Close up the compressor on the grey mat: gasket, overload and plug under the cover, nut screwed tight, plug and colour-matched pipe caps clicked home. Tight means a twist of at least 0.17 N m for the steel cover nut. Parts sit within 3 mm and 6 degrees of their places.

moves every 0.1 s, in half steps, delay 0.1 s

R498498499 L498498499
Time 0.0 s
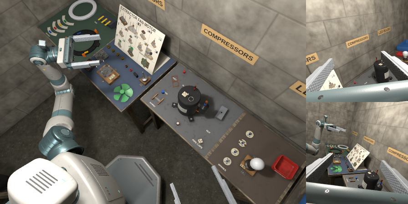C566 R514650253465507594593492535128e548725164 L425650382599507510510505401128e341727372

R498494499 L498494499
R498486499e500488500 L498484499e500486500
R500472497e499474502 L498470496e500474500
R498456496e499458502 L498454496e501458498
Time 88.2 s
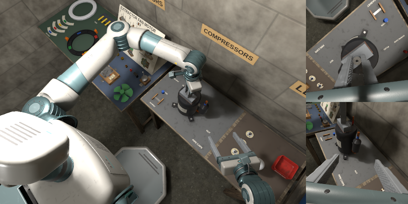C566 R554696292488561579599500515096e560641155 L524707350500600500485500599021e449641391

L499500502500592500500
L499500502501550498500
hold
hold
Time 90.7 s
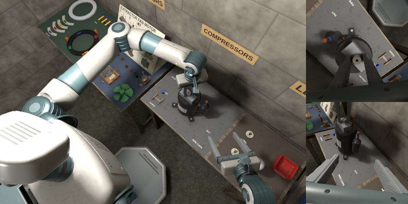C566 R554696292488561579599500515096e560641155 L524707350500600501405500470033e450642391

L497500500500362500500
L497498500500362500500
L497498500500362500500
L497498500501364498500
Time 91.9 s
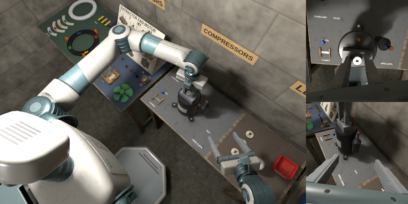C566 R554696292488561579599500515096e560641155 L524707350500600500589500454033e449646391

L497498500500364500500
L497498500500386500500
L497498500500428500500
hold
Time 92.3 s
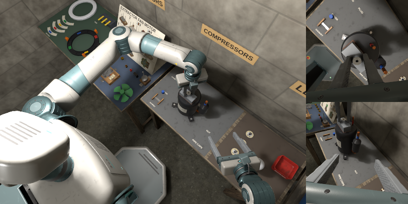C566 R554696292488561579599500515096e560641155 L524707350500600500596500528033e449647390

hold
hold
hold
L497498500500500500467
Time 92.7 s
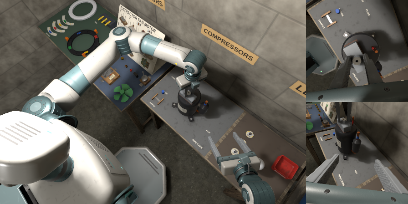C566 R554696292488561579599500515096e560641155 L524707350500600500591500542033e449648390

hold
L497498500
hold
L497498500501508498500
L497498500501542498500
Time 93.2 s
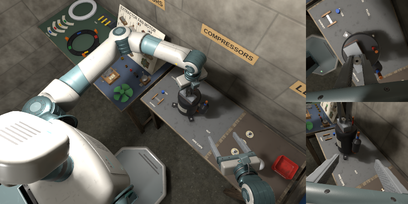C566 R554696292488561579599500515096e560641155 L524707350500600500591500541021e449648390

L497498500500582500500
L497498500500612500500
L497498500501624498500
L497498500500628500500
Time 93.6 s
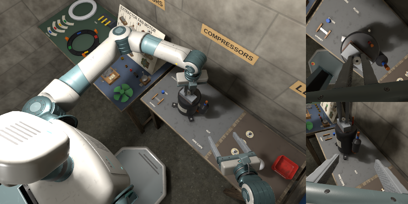C566 R554696292488561579599500515096e560641155 L524707350500600500600500498021e449647390

L496498499500628500500
L496498499500630500500
L496498499500630500500
L496500499500630500500
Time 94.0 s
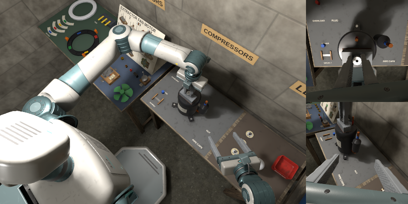C566 R554696292488561579599500515096e560641155 L525707350500600500573500431021e450645390

L494500500500628500500
L494500500500628500500
L494500500500630500500
L494500500500630500500
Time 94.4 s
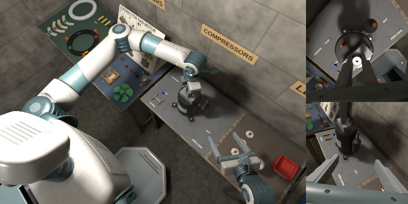C566 R554696292488561579599500515096e560641155 L525707350500600501507501400021e450644390

L494500500499630502500
L496500502499628502500
L496500502499622502500
L495500503499588502500
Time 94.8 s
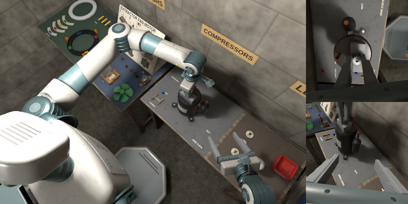C566 R554696292488561579599500515096e560641155 L525707350500600501438501422021e450643391

hold
L495500503500518500500
hold
hold
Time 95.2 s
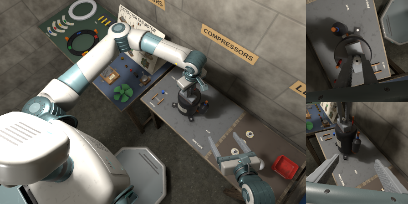C566 R554696292488561579599500515096e560641155 L524707350500600500418500443021e449643391

hold
L496500502500518500500
L496500502500532500500
L496500502500532500500
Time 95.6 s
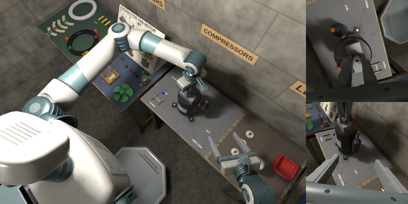C566 R554696292488561579599500515096e560641155 L524707350500600500415500447021e449643391

hold
L496500502500510500500
hold
hold
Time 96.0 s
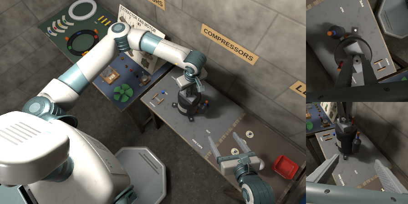C566 R554696292488561579599500515096e560641155 L524707350500600500410500456021e449643391

hold
L496500502500502500517
hold
hold
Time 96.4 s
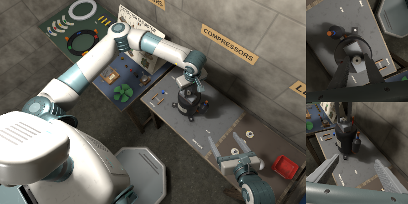C566 R554696292488561579599500515096e560641155 L524707350500600500410500457038e449643391

L497498500
L497492500
L497482500
L494464500498496499500
L488442505493486496500
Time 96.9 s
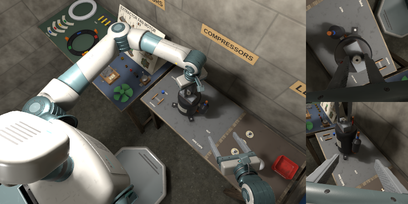C566 R554696292488561579599500515096e560641155 L524706350500600500410500457038e449642391

L475428513487476491500
L459428526481468489500
L443444538478462486500
L431464546476460485500
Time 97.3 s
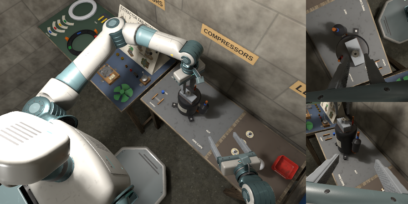C566 R554696292488561579599500515096e560641155 L522696352504600494415501448038e443639395

L427488551476460482500
L427508551477460480500
L431530549480460480500
L435544547481458479500e360552530
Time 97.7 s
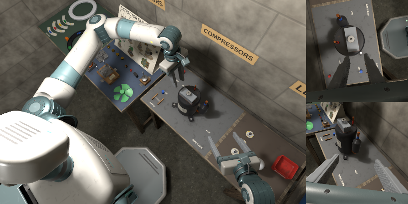C566 R554696292488561579599500515096e560641155 L511693360517597483429500430038e422642404

L442556543483458477500e364554520
L449566541484458476500
L456574536487460475500
L460578534487460475500
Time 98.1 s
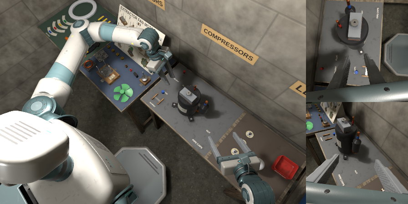C566 R554696292488561579599500515096e559641155 L501701367534592480448500415038e399651409

L465582531490458475500
L470584529491458474500
L474586527492458472500
L478586526494458471500
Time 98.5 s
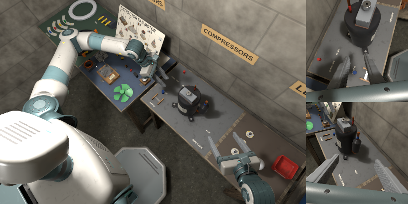C566 R554696292488561579599500515096e559641155 L495715373551585484470500405038e380662407

L479586524495458472500
L480586523498460472500
L483588523499460473500
L483588523501460472500e443588446
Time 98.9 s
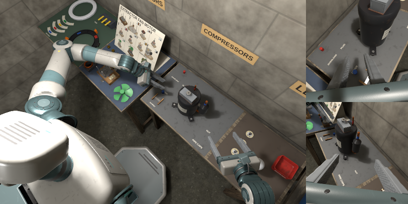C566 R554696292488561579599500515096e560641155 L492732378567574498496500400038e363677399

L486578519502462473500e453592441
L490564515504468477500e460598434
L494552513504474480500e464608419
L495538512505480485500e469608413
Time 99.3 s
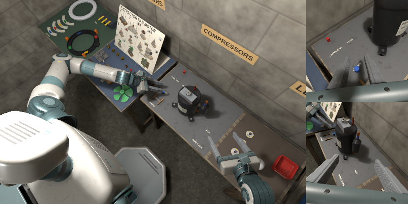C566 R554696292488561579599500515096e560641155 L490743381576565511515499401038e357688392

L492528509503484490500e474598414
L492516506e484566439
Le493536465
hold
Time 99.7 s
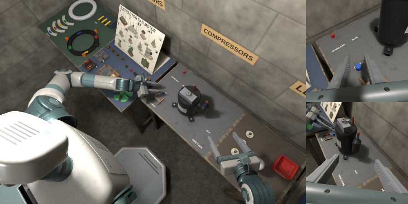C566 R554696292488561579599500515096e560641155 L489749382578559519524500403038e352704379

hold
R497498500
hold
L503502500
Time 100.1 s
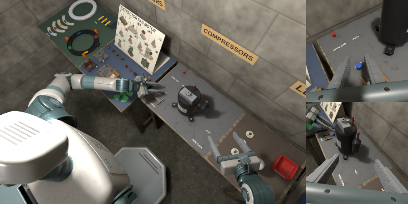C566 R554696292488561579599500515096e560641155 L489750383578559520525500403038e352705377

L509508502e512514492
L516522503e517528480
L520540504e520544467
L517550504e518550458
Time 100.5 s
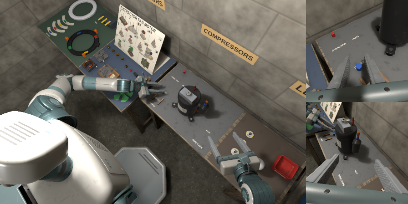C566 R554696292488561579599500515096e560641156 L491752383578559520525500403038e353707376

L509550502e512550452
L502540501e507542456
L498530499e503532463
L498520499e504522474
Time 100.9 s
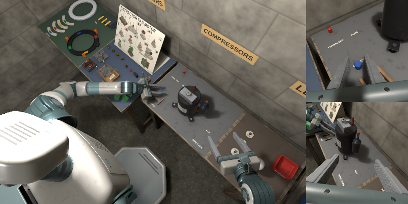C566 R554696292488561579599500515096e560641155 L493760383578559520525500403038e355715369

hold
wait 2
L497498500
hold
L497498500500500500462
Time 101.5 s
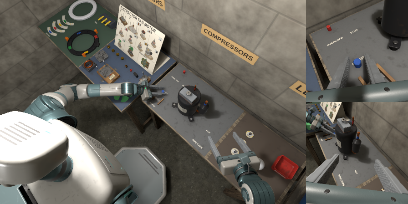C566 R554696292488561579599500515096e560641156 L493762383578559520525500403038e355718366

hold
hold
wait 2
L498488499
L498474499e502506494
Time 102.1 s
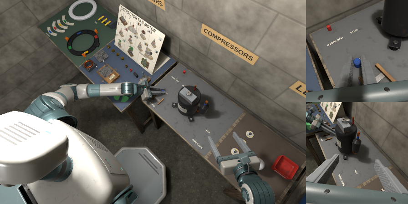C566 R554696292488561579599500515096e560641156 L493762383578559520525500403019e355718366

L503444497e505504497
L508416494500502500500e511496509
L515390489e522486527
L523378483500504500500
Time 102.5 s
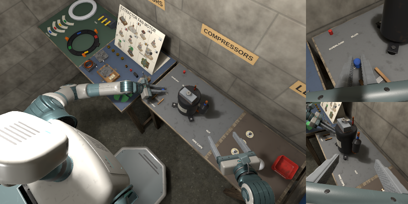C566 R554696292488561579599500515096e560641156 L493755383578559520525500403019e356718365

L530376478498504499500
L536376473498506499500
L542378470500506497500
L546380465501506498500e587484543
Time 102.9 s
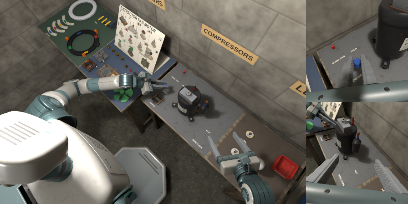C566 R554696292488561579599500515096e560641156 L498735380579559518523500403019e362715372

L551384462500506500500
L558388457500508500500
L563394454500508500500
L568400448500508500500e627468533
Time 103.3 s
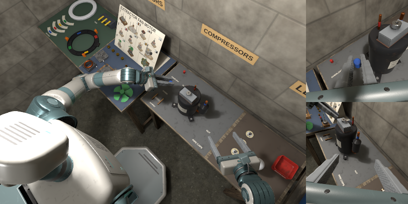C566 R554696292488561579599500515096e560641155 L507715374579559516519500402019e378713378

L573410439500508500500e632464527
L579420433500508500500
L584436424500508500500
L588452420500508500500
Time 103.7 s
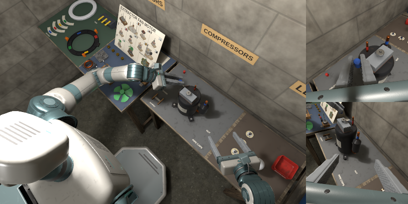C566 R554696292488561579599500514096e560641155 L519700365580559512515500401019e400708383

L588470413500508500500
L585486410
L574498414498506499500
L562504424498506499500
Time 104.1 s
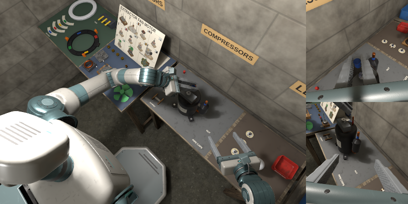C566 R554696292488561579599500514096e560641155 L536694349580559509511500401019e426706376

L544506443
L528506461
L514504481
hold
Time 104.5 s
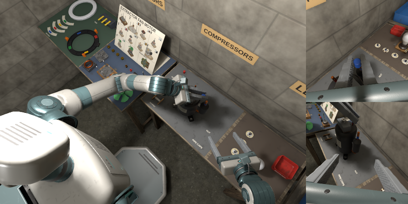C566 R554696292488561579599500515096e560641155 L544695340580559506508500400019e432707371

hold
hold
L503502500
L510508501
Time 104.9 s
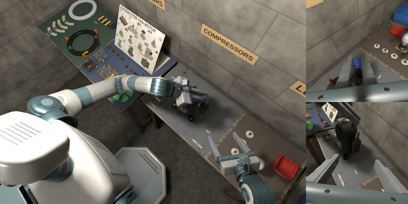C566 R554696292488561579599500515096e560641155 L545696339581559506508499400019e433707371

L520518501
L523528501
L519530503
L510530501501500498500
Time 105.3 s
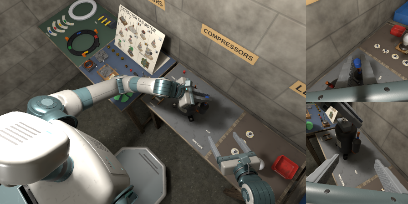C566 R554696292488561579599500515096e560641155 L548699339580559506508499400019e433708370

L504526501
L500526500
L497522500
L496520502
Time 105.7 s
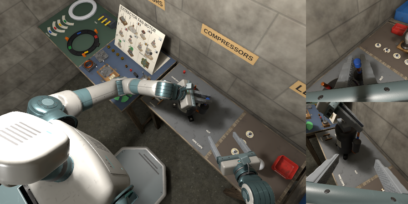C566 R554696292488561579599500515096e560641155 L549705340581559506508500400019e431711368

L497518500
L497516500
L497514500
L497512500
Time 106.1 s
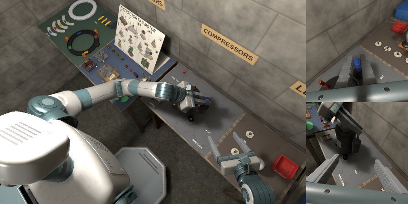C566 R554696292488561579599500515096e560641155 L549708340581559506508500400019e429712367

L497508500
hold
hold
L497510500
L497520500
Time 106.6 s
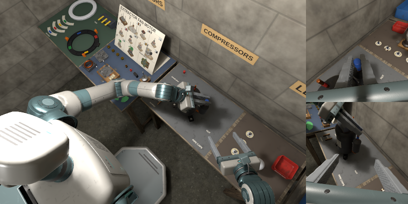C566 R554696292488561579599500515096e560641155 L549709340581558506508500400019e429713367

L497526500
L497532500
L497532500
L497532500499500507500
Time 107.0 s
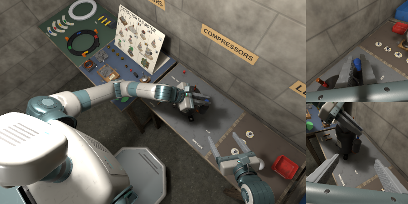C566 R554695292488561579599500515096e560641156 L549709340582556507508500400019e427714366

hold
hold
L497520500
L497508500
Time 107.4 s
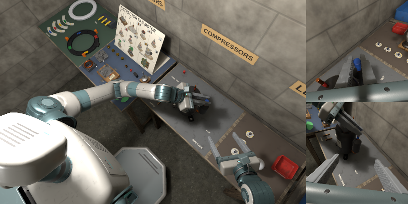C566 R554696292488561579599500515096e560641156 L549709340583556507508500400019e427714366

L497500500
L497494500
L497492500
hold
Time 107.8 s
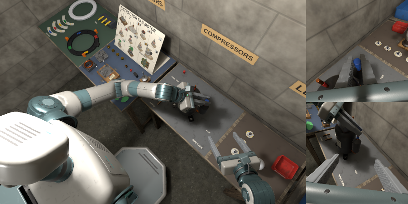C566 R554696292488561579599500514096e560641156 L549709340581559506508500400019e429713367

hold
hold
hold
L497492500501500498515
hold
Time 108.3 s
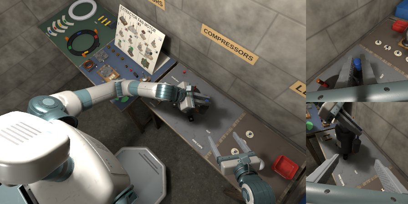C566 R554696292488561579599500515096e560641155 L549709340580559506508500400019e429713367

hold
hold
L497496500
L497486500
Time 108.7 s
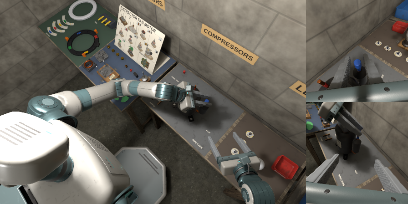C566 R554696292488561579599500515096e560641155 L549708340581559507508500400034e429712367

L496464505
L494442513500498500500
L490430536498494499500
L485436566498492499500
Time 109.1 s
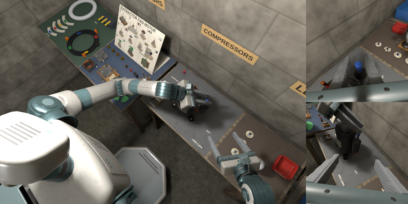C566 R554696292488561579599500515096e560641155 L549704340581559507508500400034e431710368

L479456595498490499500
L472480618501488498500
L468506629501488498500
L467528630501488498500
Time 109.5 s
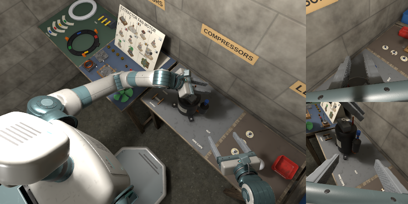C566 R554696292488561579599500515096e560641155 L547696354580558511513500401034e429705375

L467546627500488497500
L467560622500486497500
L465574615500486497500e420516513
L465582608501486498500
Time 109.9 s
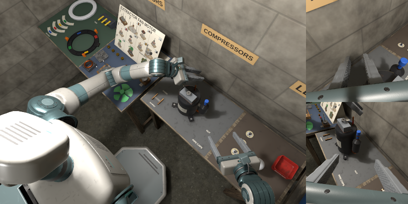C566 R554696292488561579599500515096e560641155 L542702375580558516520500402034e416706380

L465590602501486498500
L466596595501486498500
L466600592503486497500
L467604588503486497500
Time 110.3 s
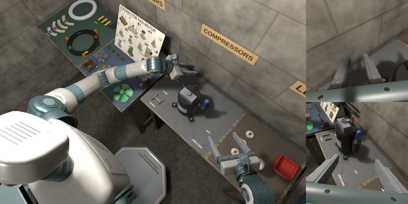C566 R554696292488561579599500515096e560641155 L536717392579557522528500404034e404709381

L465606586503486497500
L467606585500486497500
L469598579500486497500
L473586572500488497500
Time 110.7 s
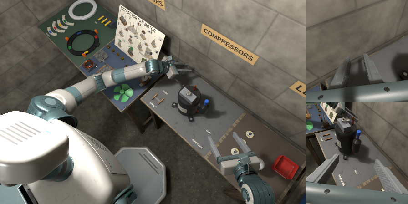C566 R554696292488561579599500515096e560641155 L531735407578556529535500406034e396714377

L476570556501490498500e489510491
L483548541
L488528524
L492512512500498500500
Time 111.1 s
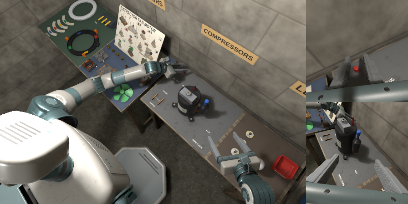C566 R554696292488561579599500515096e560641155 L527748417577555533540500408034e393716375

L496504505500498500500
hold
hold
hold
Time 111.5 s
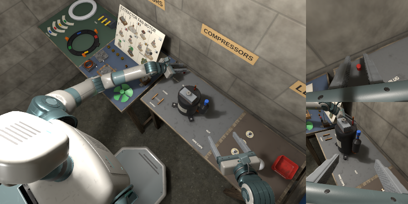C566 R554696292488561579599500515096e560641155 L527749419576555534541500409034e393716375

L503504503
L509514505
L516532509
L518546507
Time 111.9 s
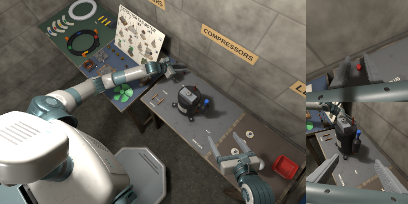C566 R554696292488561579599500515096e560641155 L528751420576555534541500409034e394716375

L513552506
L505546504
L500536500
L497524500
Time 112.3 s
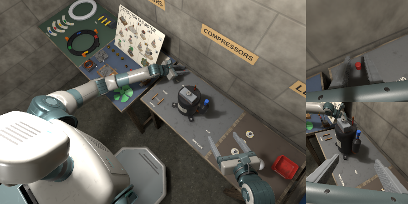C566 R554696292488561579599500515096e560641155 L530759421576555534541500409034e397718373

L497514500
hold
hold
hold
